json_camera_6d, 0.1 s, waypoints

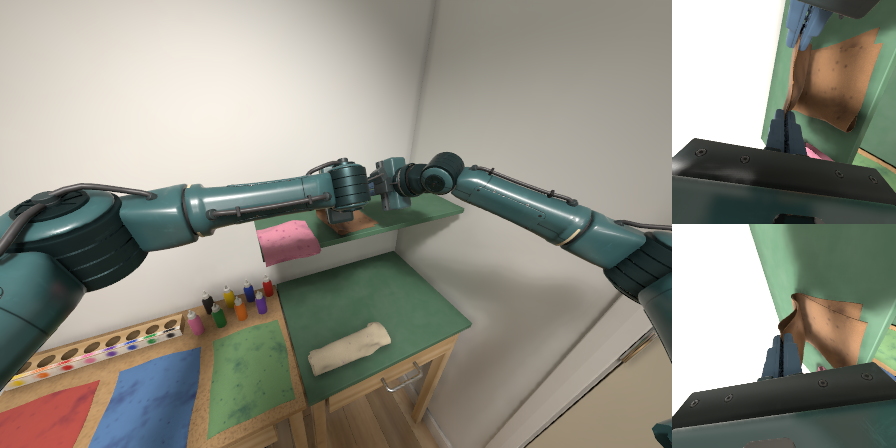R 73 -85 580, -59 4 81, 17 98 8, 3. L -15 -62 539, -16 -4 99, 17 98 6, 3. Base. Head -12 30. Camera 1461, 0 -87 -50
{"right": {"position": [0.073, -0.085, 0.580], "rotation": [0.792, -0.189, 0.581, 0.174, 0.981, 0.082], "gripper": 0.003}, "left": {"position": [-0.015, -0.062, 0.539], "rotation": [0.972, -0.181, 0.147, 0.173, 0.983, 0.065], "gripper": 0.003}, "base": [0.000, 0.000, 0.000], "head": [-0.209, 0.525]}

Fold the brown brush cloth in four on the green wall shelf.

{"right": {"position": [0.078, -0.069, 0.578], "rotation": [0.785, -0.199, 0.587, 0.165, 0.980, 0.111], "gripper": 0.000}, "left": {"position": [-0.010, -0.046, 0.535], "rotation": [0.971, -0.176, 0.158, 0.163, 0.982, 0.097], "gripper": 0.000}, "base": [0.000, 0.000, 0.000], "head": [-0.209, 0.526]}
